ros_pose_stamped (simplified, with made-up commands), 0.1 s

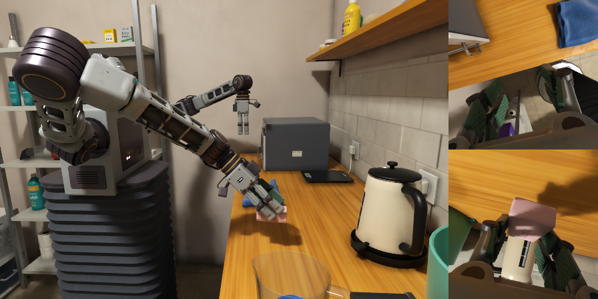R 628 -300 126, 71 -10 -70, 12 99 -1, 53. L 534 344 244, 0 -1 -100, 1 -100 1, 66. Camera 565 -1005 434, -9 97 -21, 100 9 -3
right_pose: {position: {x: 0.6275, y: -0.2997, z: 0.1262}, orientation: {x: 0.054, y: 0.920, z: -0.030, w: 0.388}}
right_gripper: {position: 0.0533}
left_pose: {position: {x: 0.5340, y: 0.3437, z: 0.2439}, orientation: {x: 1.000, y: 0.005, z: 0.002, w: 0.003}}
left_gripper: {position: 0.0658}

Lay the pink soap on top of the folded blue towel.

right_pose: {position: {x: 0.6251, y: -0.2476, z: 0.1417}, orientation: {x: -0.018, y: 0.923, z: 0.002, w: 0.385}}
right_gripper: {position: 0.0455}
left_pose: {position: {x: 0.5340, y: 0.3437, z: 0.2503}, orientation: {x: 1.000, y: 0.005, z: 0.002, w: 0.003}}
left_gripper: {position: 0.0653}
